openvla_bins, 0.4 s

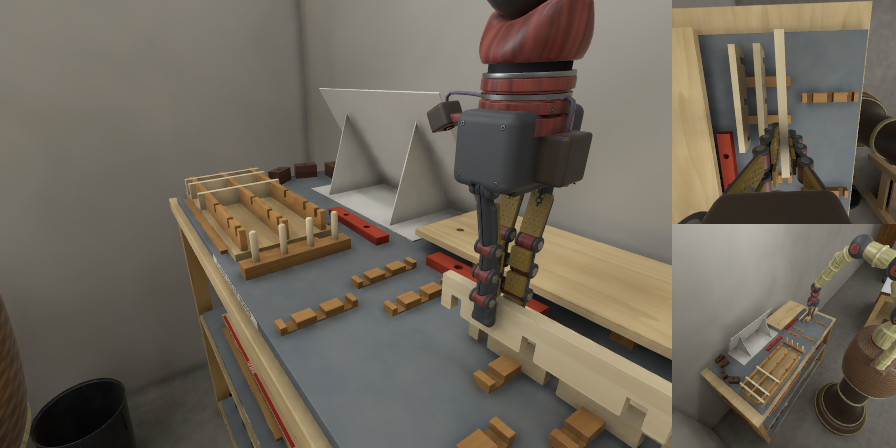R 151 74 350, 4 92 39, -85 24 -48, 11. Base. Camera 321, -3 -92 -38

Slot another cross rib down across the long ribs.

86 90 168 126 87 111 1 128 128 128
